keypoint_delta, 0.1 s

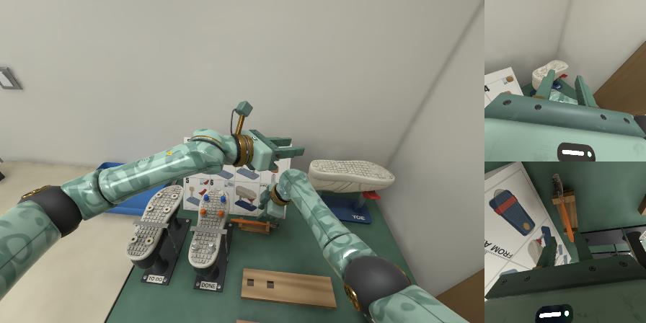R 67 596 446, -39 90 19, -16 14 -98, 34. L 119 277 398, 90 20 39, 41 -10 -91, 40. Base. Head 8 39. Camera 1496, 0 63 78, 100 0 0

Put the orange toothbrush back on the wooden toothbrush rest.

R500482500499500499500499499 L500482500499500501499500501 B500500500
